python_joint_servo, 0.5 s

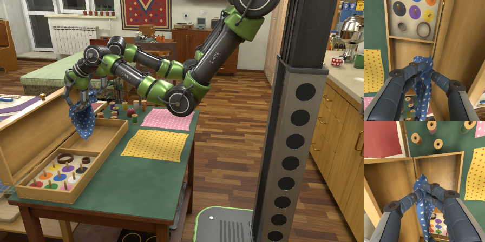R joints -16 27 89 -15 -65 -163, 708 -80 970, 21 0 -98, -98 2 -21, 0, tips 0 -8 145, 12 2 146, -12 4 146. L joints -13 26 90 -12 -65 -166, 709 104 969, 20 0 -98, 98 3 20, 0, tips 0 8 144, 12 -3 146, -12 -4 146. Torso joints 637. Base. Camera 178 1027 1371, 11 -90 -42, -99 -13 1
right.servo_j([-0.274, 0.469, 1.550, -0.256, -1.142, -2.844])
right.gripper.move(0.000)
right.move_thumb(0.000, -0.008, 0.145)
right.move_index(0.012, 0.002, 0.146)
right.move_middle(-0.012, 0.004, 0.146)
left.servo_j([-0.229, 0.460, 1.564, -0.218, -1.143, -2.889])
left.gripper.move(0.000)
left.move_thumb(0.000, 0.008, 0.144)
left.move_index(0.012, -0.003, 0.146)
left.move_middle(-0.012, -0.004, 0.146)
torso.move(0.637)
base.move(0.000, 0.000, 0.000)

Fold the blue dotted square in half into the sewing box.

right.servo_j([-0.281, 0.532, 1.348, -0.288, -0.995, -2.792])
right.move_thumb(0.000, 0.022, 0.126)
right.move_index(0.012, -0.022, 0.131)
right.move_middle(-0.012, -0.019, 0.132)
left.servo_j([-0.210, 0.500, 1.407, -0.217, -1.001, -2.872])
left.move_thumb(0.000, -0.021, 0.125)
left.move_index(0.012, 0.020, 0.133)
left.move_middle(-0.012, 0.021, 0.132)
